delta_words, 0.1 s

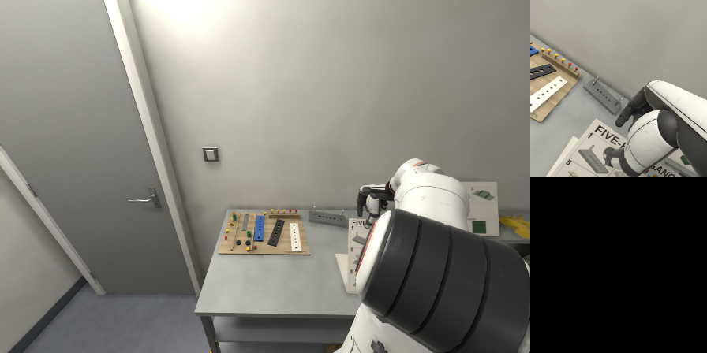R 397 477 553, 1 100 0, 7 0 100, 27, tips 21 33 176, 22 100 178, 9 62 105, -14 57 94, -31 56 84. Base. Camera 756, 0 46 89, 100 0 0

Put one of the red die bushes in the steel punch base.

R left 28 up 17 away 5 tipaway 0 close 1t500500500i500500500m500500500r500500500l501500499 B500500500
